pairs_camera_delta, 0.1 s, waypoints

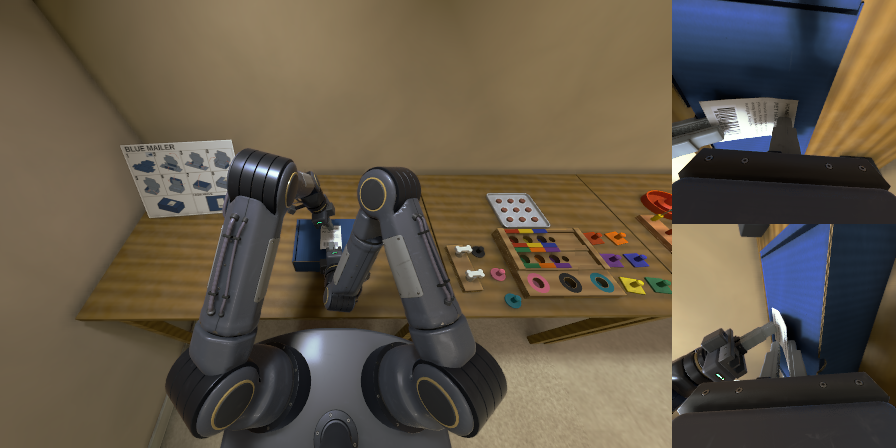R -15 81 776, -11 -50 86, 2 86 50, 11. L -21 11 838, 31 57 76, -1 -80 60, 0. Base. Head 0 53. Camera 773, 0 -60 -80

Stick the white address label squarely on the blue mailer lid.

R: position x=+2 y=+6 z=-18 rotation rx=+0.0 ry=+0.1 rz=-0.1 grip=+3 | L: position x=+0 y=+3 z=+4 rotation rx=+0.1 ry=-0.1 rz=-0.1 | base forward=+0 left=+0 turn_left=+0.0 | head pan=+0.4 tilt=-0.1
